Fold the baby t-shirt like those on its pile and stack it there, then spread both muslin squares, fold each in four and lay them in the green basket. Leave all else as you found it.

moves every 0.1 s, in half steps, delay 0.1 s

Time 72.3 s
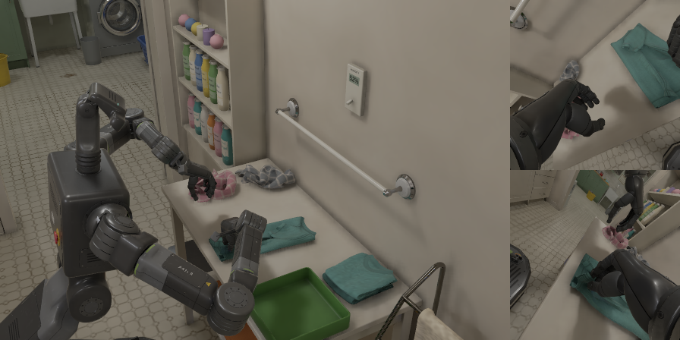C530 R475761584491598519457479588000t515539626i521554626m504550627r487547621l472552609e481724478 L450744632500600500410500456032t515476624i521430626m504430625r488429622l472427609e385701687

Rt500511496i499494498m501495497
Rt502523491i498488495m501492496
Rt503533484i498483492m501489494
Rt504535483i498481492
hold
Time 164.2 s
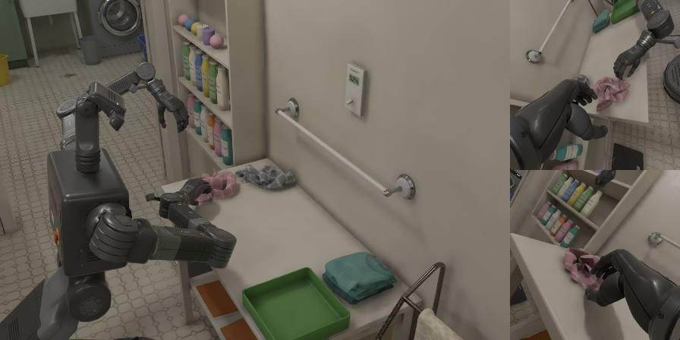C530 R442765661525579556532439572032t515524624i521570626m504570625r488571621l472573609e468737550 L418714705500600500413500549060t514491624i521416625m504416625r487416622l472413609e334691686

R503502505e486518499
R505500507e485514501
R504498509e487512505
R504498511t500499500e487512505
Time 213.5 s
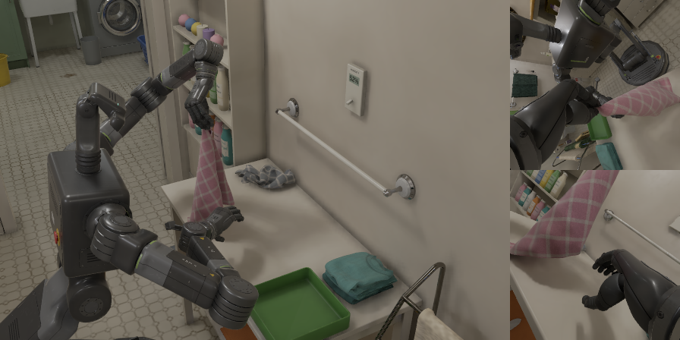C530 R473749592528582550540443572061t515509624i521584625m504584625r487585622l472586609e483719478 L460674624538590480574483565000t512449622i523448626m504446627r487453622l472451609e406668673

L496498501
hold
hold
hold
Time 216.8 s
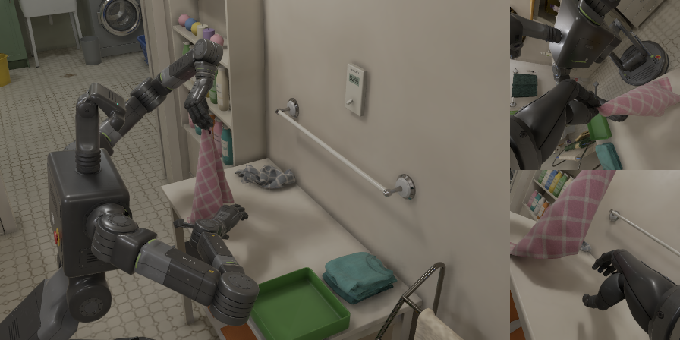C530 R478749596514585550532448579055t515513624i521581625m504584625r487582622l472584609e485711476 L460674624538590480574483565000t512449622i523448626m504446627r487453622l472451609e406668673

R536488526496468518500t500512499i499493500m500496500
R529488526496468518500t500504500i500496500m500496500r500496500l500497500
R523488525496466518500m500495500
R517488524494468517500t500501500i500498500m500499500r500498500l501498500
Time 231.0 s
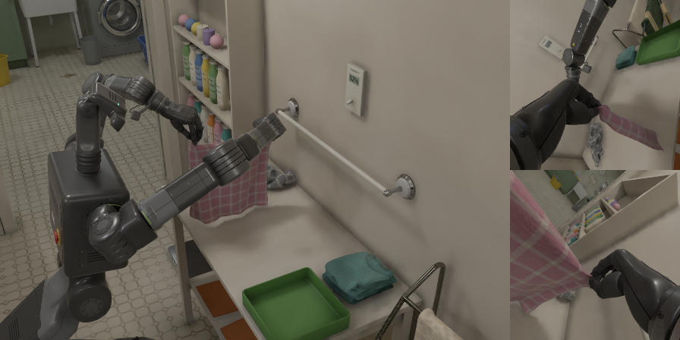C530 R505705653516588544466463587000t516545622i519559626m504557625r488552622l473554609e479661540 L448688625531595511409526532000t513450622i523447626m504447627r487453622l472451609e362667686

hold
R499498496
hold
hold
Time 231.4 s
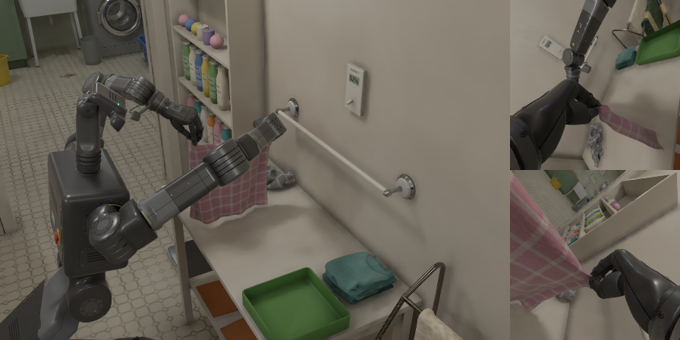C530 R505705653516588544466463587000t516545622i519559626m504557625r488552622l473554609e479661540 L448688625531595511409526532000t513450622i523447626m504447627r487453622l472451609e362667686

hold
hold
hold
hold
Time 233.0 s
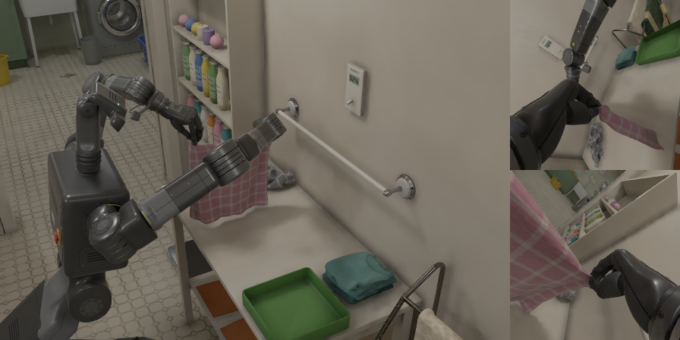C530 R505705653516588544466463587000t516545622i519559626m504557625r488552622l473554609e479661540 L448688625531595511409526532000t513450622i523447626m504447627r487453622l472451609e362667686

R516520471500500502500 L512522470499500504500
R523530460500498502500 L519530459499502506500
R521532457500496502500 L521532457499502506500
R521536457 L521536457499502506500
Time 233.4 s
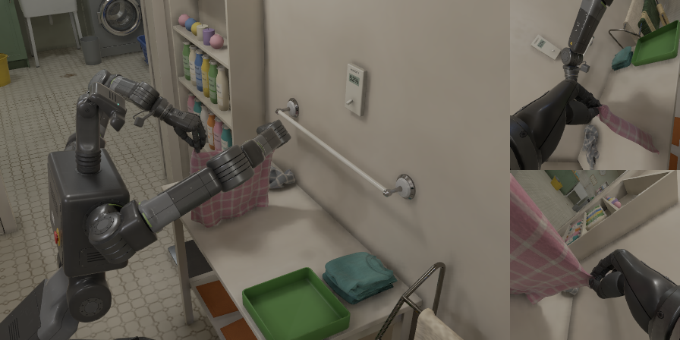C530 R509711646514589544466463586000t516545622i519559626m504558625r488552622l473554609e483664534 L452694618527596510408523532000t512450622i523447626m504447627r487453622l472451609e370664685

R522536455498498502500 L520538455499502504500
R522540452497498504500 L520540451499502504500
R523540450 L523542450497502505500e561488480
R525546448500496502500 L525544448497502505500
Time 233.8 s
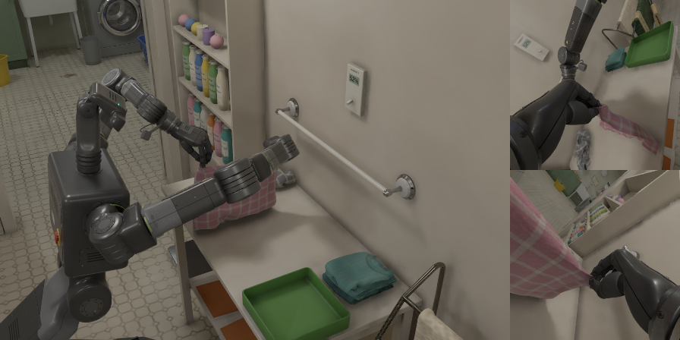C530 R513718638512590543465463586000t516545622i519559626m504557625r488552622l473554609e486667529 L455701610524597509408520533000t512450622i523447626m504447627r487453622l472451609e379663683

R527544448500496502500 L525546446499502504500
R527550446497498504500 L525550446499502504500
R527550446497498504500 L527550446499502506500
R525550448 L525550446497502505500
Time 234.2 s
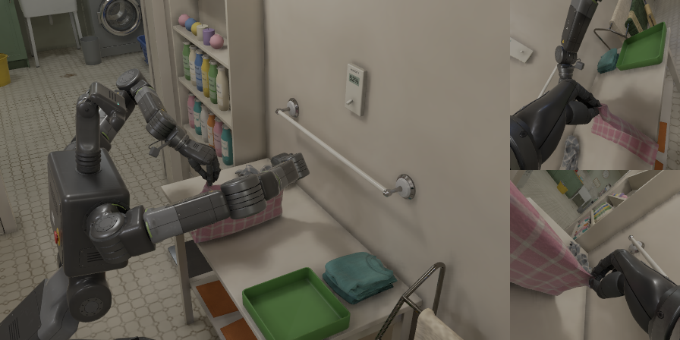C530 R519730626509590542464464586000t516545622i519559626m504557625r488552622l473554609e490676520 L462713598520598507408516535000t512450622i523448626m504446627r487453622l472451609e398663676

R522550452498498502500 L525550446497502504500e569514461
R521552457498498502500 L525552446499502504500
R520552463498496502500 L525554448499502504500
R517550467 L525554450497502504500
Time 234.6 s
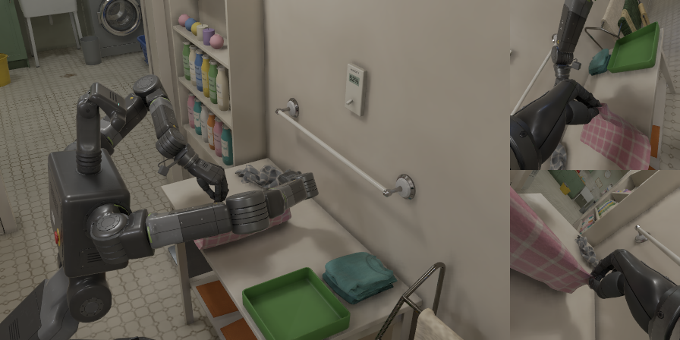C530 R524741617507591541463464586000t516545622i519559626m504557625r488552622l473554609e492684515 L468725587517598506408513536000t512450622i523448626m504446627r487453622l472451609e412666667

R515548468498498502500 L525554450497502504500
R514546470 L522552452499502506500
R514544474500498502500 L522554452499502506500e550534457
R513542476500498502500 L524552454497502504500e543532458
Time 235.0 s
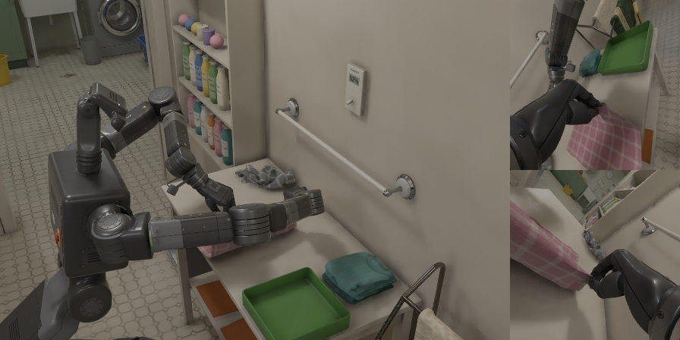C530 R527750611506591540462465586000t516545622i519559626m504557625r488552622l473554609e493689514 L472735578513599505408510537000t512450622i523448626m504446627r487453622l472451609e421672661

R511538476498496502500 L522552455497502504500
R511532478498498502500 L521550457497502504500
R513530478498498502500 L521548459499502506500
R513526478498498502500 L518546461499502506500
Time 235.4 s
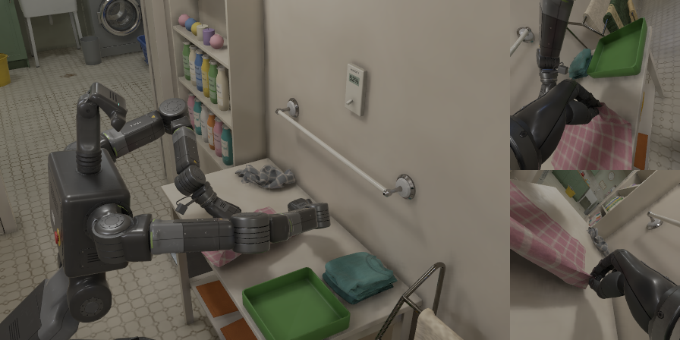C530 R530759606503592540461465585000t517545622i519559626m504557625r488552622l473554609e493695514 L477746569510599503408508538000t512450622i523448626m504446627r487453622l472451609e430679652

R510522480498498502500 L518542463497502504500
R510518480498498502500 L516542464497502504500
R510514482500498502500 L515536468497502504500e519524465
R504508489500498502500 L508522479e511512478
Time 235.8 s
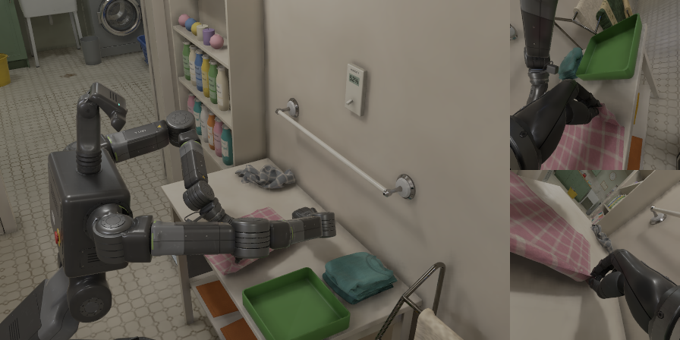C530 R533764601502592538460465585000t517545622i519559626m504557625r488552622l473554609e493699514 L481756561506600502408505539000t512450622i523448626m504446627r487453622l472451609e436686645

Le504506493
hold
L495496503500500502500
L498496502
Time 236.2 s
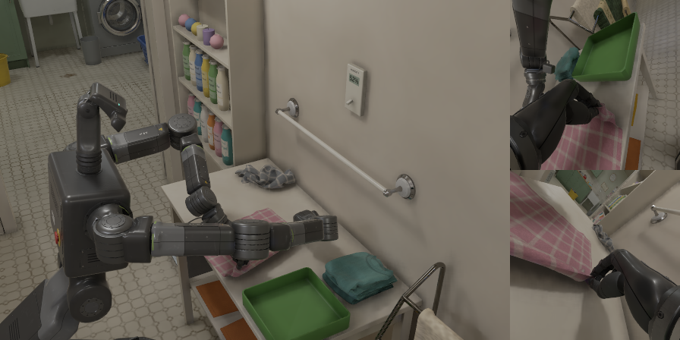C530 R533765600500592538460465585000t517545622i519559626m504557625r488552622l473554609e493701514 L482758559506600502408505539000t512450622i523448626m504446627r487453622l472451609e437688642

hold
hold
hold
R511496498498500500500 L509506498498502502500
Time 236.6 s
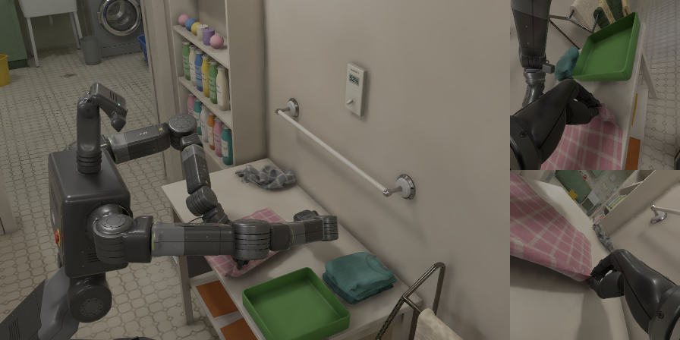C530 R533765600500592538460465585000t517545622i519559626m504557625r488552622l473554609e493701514 L483758559505600502408504539000t512450622i523448626m504446627r487453622l472451609e437688641

R524500493496498499500 L522516492497502504500
R533502490496498501500 L531522490499502506500
R533502490496498501500 L531522488499502506500e508532483
R531500490496498499500 L529522490497502505500e505548487
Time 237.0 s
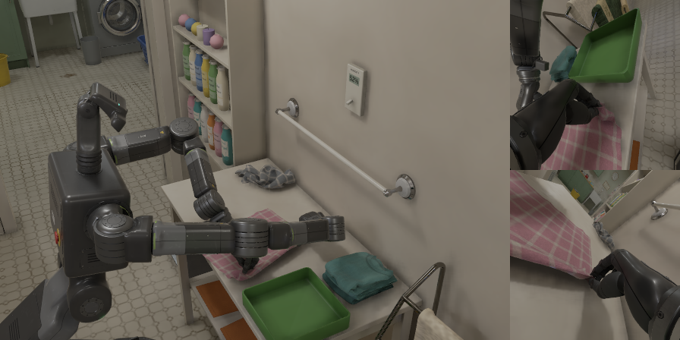C530 R539766598499593536459467585000t517545622i519559626m504557625r488552622l473554609e492703520 L488762557502600502408502540000t512450622i523448626m504446627r487453622l472451609e438690639

R520500494496498499500 L527520489497502504500e502552488
L516510493e502534492
hold
L498496500
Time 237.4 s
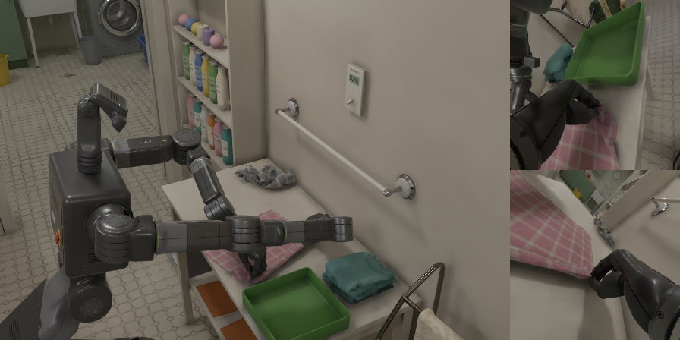C530 R543766597499594534458468585000t517545622i519559626m504557625r488552622l473554609e487712535 L493765555500600500408500540000t512450622i523448626m504446627r487453622l472451609e439699636

hold
R494494501 L496498501500500502500
hold
hold
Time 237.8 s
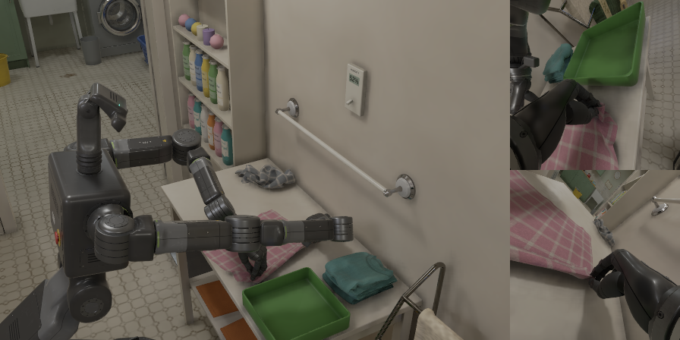C530 R543766597499594534458469585000t517545622i519559626m504557625r488552622l473554609e487712535 L493766555500600501408499540000t512450622i523448626m504446627r487453622l472451609e439699636

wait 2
Rl500499500
Rt501518491i501484494m501493497r500501500l499500500 Lt506481490i497516493m500510495r500498500l500498500
Rt500506498i501491497m501497499r500504500l499503500 Lt504496497i498506496m500503497r500493500l500495500
Rt498494502i501498499m501500500r500506500l500506500 Lt503511501i498496499m500496499r500490500l499488501
Rt497491503i500499500m500501500r500505500l500506500 Lt503515502i498492500m501496498r500493500l500492500
Rt497490502r500503500 Lt503517504i498494500m501497499r500494500l500495499
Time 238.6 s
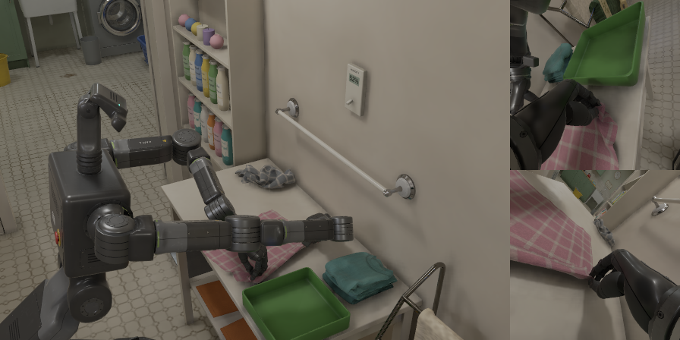C530 R543766597499594534458469585001t516541623i521557625m505557625r488557621l472558609e487711535 L492766555499600500408499540000t513455622i522445626m504443626r487445622l472443610e439699636

Rt499495501i500501500m499500500 Lt502509502i499498500m500499499r500498500l501499499
Rt500495500i500504500m500504500r500504500l500504500 Lt500506501i499496500m500496500r500494500l500495500
Rr500504500 Lt500502500i500497500
Rm500503500 Ll500496500
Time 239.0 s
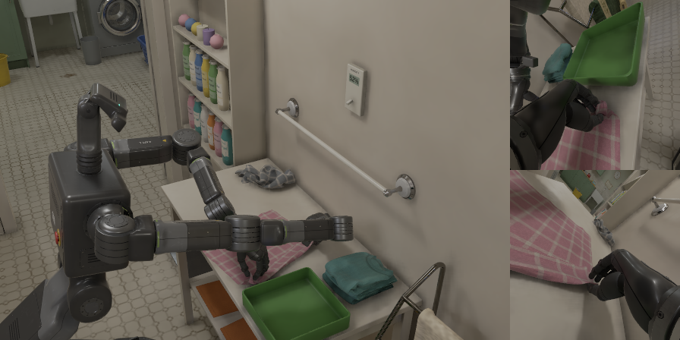C530 R543766597499594534458469585012t515533625i521560625m504560625r488560621l472562609e487711535 L492765555499600500408499540013t515468625i521439625m504440625r487440622l472438609e439699636

Rt500500499m499500500 Lr500499500
Rt500496500i500504500m500504500r500504500l500504500 Lt500504500i500496500m500496500r500496500l500496500
hold
hold
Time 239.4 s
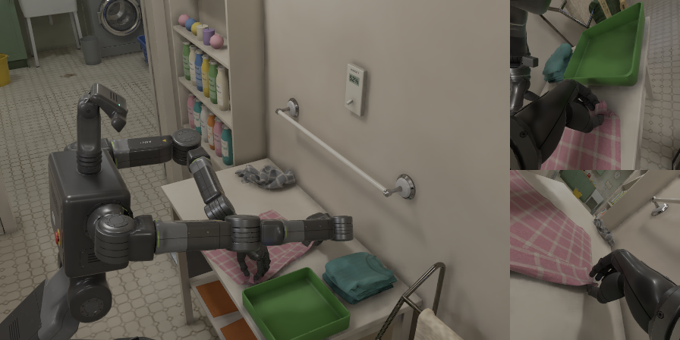C530 R543766597499594534458469585018t515530624i521563626m504564625r488564622l472566609e487711535 L492765555499600500408499540019t515470625i521436625m504436625r487436622l472434609e439699636

Rt500499500m500501500 Lt500501500i501500500r500500499
Rt500496500i500504500m500504500r500504500l501504500 Lt500504500i500496500m500496500r500496500l500496500
hold
Rl500503500
hold
